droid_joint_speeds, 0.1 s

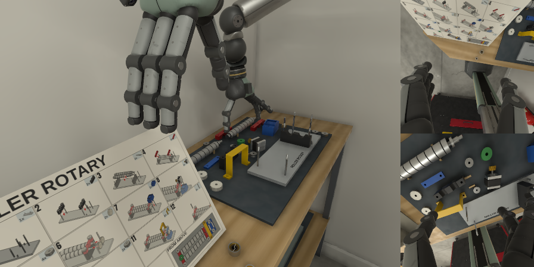R joints 90 29 -115 83 -70 10 -100, 535 -199 159, -15 0 -99, -44 -90 6, 117, tips 0 -68 145, 23 103 129, 0 67 147, -23 103 129. L joints 137 53 -125 134 -74 22 -105, 398 258 393, 0 0 -100, 0 -100 0, 126, tips 0 76 145, 23 -74 147, 0 -74 147, -23 -74 147. Torso joints 934. Base. Camera 227 489 473, 52 -74 -43, -83 -55 -6

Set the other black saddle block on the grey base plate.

[-0.13, -0.43, -0.17, -0.58, 0.12, 0.24, -0.76, 0.05, 0.000, 0.000, 0.000, 0.000, 0.000, 0.000, 0.000, 0.000, 0.000, 0.000, 0.000, 0.000, 0.00, 0.01, 0.00, 0.00, 0.00, 0.00, 0.00, 0.00, 0.000, 0.000, 0.000, 0.000, 0.000, 0.000, 0.000, 0.000, 0.000, 0.000, 0.000, 0.000, 0.000, 0.000, 0.000, 0.00]
